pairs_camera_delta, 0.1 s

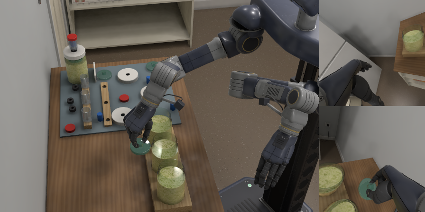R -61 118 1496, 0 74 67, -73 46 -50, 5, tips 15 33 124, 16 62 125, 6 45 63, -10 43 56, -22 42 51. L 326 191 1383, 1 74 67, 61 -54 58, 96, tips 15 12 123, 21 -106 124, 4 -106 125, -13 -107 122, -28 -104 102. Base. Camera 2158, 0 -74 -67

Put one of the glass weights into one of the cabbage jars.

R: position x=+37 y=+17 z=-32 rotation rx=+0.0 ry=-0.7 rz=-0.7 grip=-5 thumb thumb_x=+1 thumb_y=+10 thumb_z=-2 index index_x=+2 index_y=-10 index_z=-3 middle middle_x=+0 middle_y=+0 middle_z=+0 ring ring_x=+0 ring_y=+0 ring_z=+0 little little_x=+0 little_y=+0 little_z=+0 | L: position x=+0 y=+0 z=+0 | base forward=+0 left=+0 turn_left=+0.0
